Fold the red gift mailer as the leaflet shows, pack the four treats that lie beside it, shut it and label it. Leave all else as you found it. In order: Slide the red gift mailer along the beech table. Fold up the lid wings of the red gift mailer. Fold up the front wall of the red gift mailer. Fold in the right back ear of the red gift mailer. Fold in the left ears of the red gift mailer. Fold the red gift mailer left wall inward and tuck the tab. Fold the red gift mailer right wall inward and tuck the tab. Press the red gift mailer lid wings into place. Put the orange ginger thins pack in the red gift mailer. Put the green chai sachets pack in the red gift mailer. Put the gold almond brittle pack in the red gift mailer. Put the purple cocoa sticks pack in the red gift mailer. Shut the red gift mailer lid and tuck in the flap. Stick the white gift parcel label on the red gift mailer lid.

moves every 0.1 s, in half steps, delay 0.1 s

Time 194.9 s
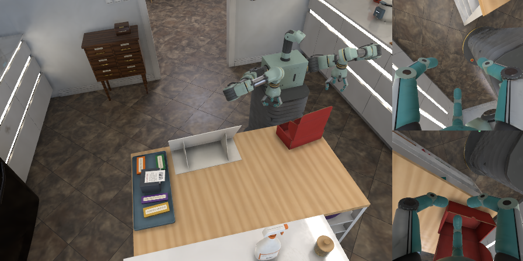C547 R600801583500600500598500521039t500472633i524514633m476514633e535768579 L708795611500600500402500478086t500551647i544474647m456475646e767754644

hold
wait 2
Lt500504501i504498501m496497501
Lt500513503i513493502m487492503
Lt500523502i521488501m479488502
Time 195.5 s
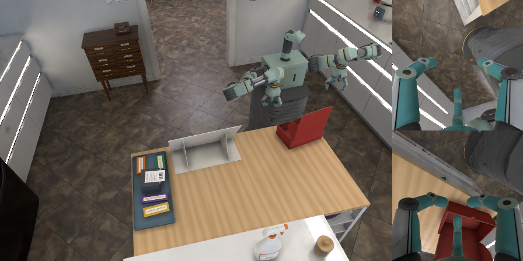C547 R600801583500600500598500521039t500472633i524514633m476514633e535769579 L708795612500600500402500478091t500554647i546473648m454473647e767754644

Lt500526499i522487499m478487499
Lt500517498
Lt500509498
Lm497499499
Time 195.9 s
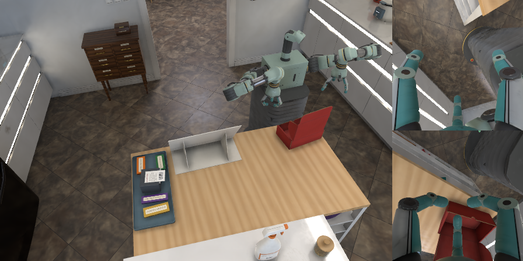C547 R600801583500600500598500521039t500472633i524514633m476514633e535769579 L708795612500600500402500478142t500581648i569460647m431460647e767754644

Lt500500499
Rm499501500
Rt500494506i506503506m494504506
Rt500480513i520512514m480512514
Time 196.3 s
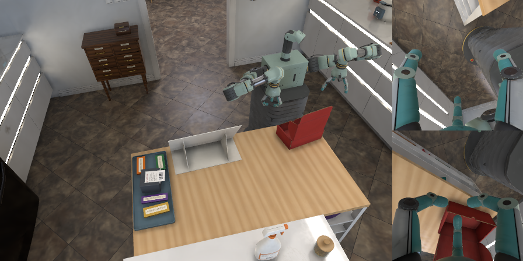C547 R600801583500600500598500521040t500472633i524514633m476514633e535769579 L708795612500600500402500478142t500581647i570459647m429459647e767754644

Rt500461515i532518515m468518515
Rt500459508i536521508m464521508
Rt500467501i525515502
Rt500482498i517510498m483510498
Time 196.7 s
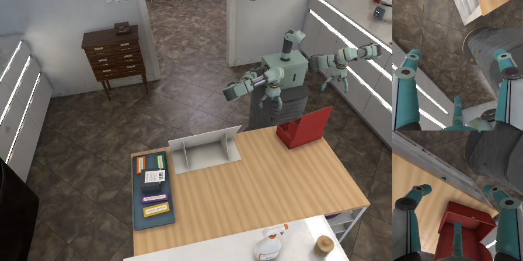C547 R600801583500600500598500521121t500431649i559534649m441534649e535769579 L708795612500600500402500478142t500582646i570459647m429459647e767754644

hold
hold
hold
B500498500
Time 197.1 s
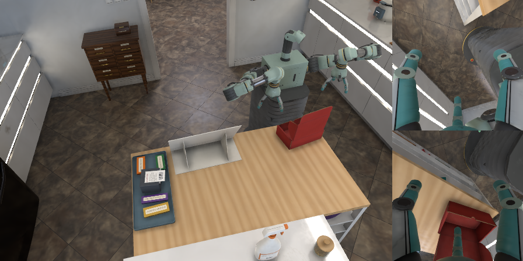C547 R600801583500600500598500521142t500418647i570541647m429541647e535769579 L708795612500600500402500478142t500582646i570459647m429459647e767754644

B500494500
B500489500
B500484500
B501480500
